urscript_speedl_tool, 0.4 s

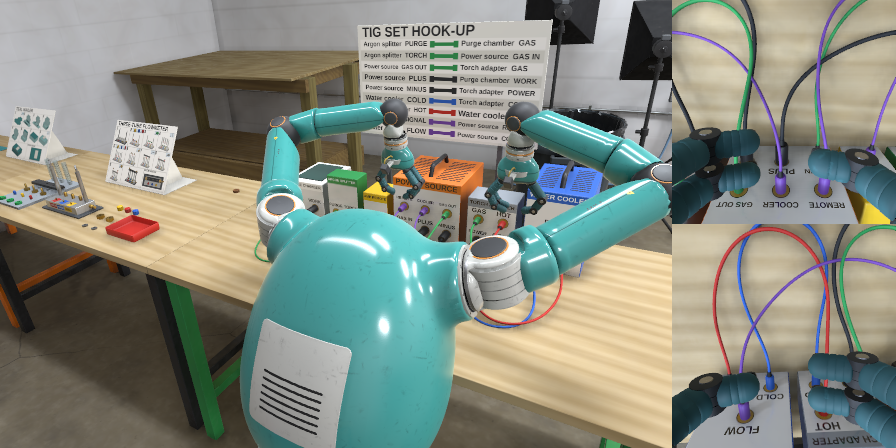R 392 514 1041, 5 99 11, -85 -1 52, 30, tips 0 -24 129, 12 23 131, -12 23 130. L 139 524 1208, 7 99 10, -82 0 57, 30, tips 0 24 129, 12 -23 130, -12 -22 130. Base. Camera 762, -3 44 90, 100 7 0

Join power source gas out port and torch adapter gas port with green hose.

speedl(in_tool([0.000, 0.000, 0.000, 0.00, 0.00, 0.00]), a=5) # right
rq_move(195) # right
set_thumb([0.000, 0.000, 0.000]) # right
set_index([0.000, 0.000, 0.000]) # right
set_middle([0.000, 0.000, 0.000]) # right
speedl(in_tool([0.076, 0.049, -0.025, 0.00, 0.00, 0.00]), a=5) # left
rq_move(195) # left
set_thumb([0.000, 0.000, 0.000]) # left
set_index([0.000, 0.000, 0.000]) # left
set_middle([0.000, 0.000, 0.000]) # left
set_base([0.000, 0.000, 0.000])
